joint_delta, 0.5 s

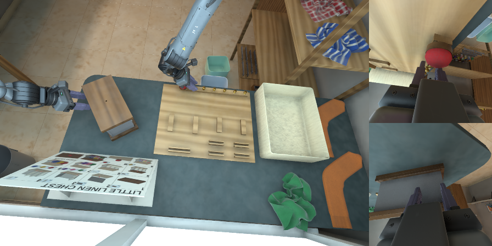R joints -23 26 -18 81 -54 -19 146, 139 -155 96, -8 61 -79, -99 -13 0, 50. L joints 28 29 -115 68 -30 -69 20, 199 351 42, 25 59 -77, -92 38 -1, 28. Torso joints 717. Base. Camera 637 55 796, -32 21 -92, 39 92 7

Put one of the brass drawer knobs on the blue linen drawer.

R500498499503501497502500 L504514507525490487502472 B500500500
